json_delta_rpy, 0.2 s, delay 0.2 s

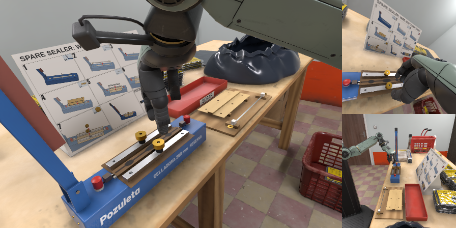R 87 539 155, 0 0 -100, 88 48 0, 36, tips 19 28 149, 31 83 150, 8 83 150, -13 48 80. Base. Camera -239 407 352, 83 28 -48, 27 -96 -9

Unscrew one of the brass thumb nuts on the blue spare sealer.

{"arm": {"position": {"x": 1.2, "y": 3.2, "z": -4.3}, "rotation": {"roll": 0.0, "pitch": 0.0, "yaw": -6.7}, "grip": 0.32}}
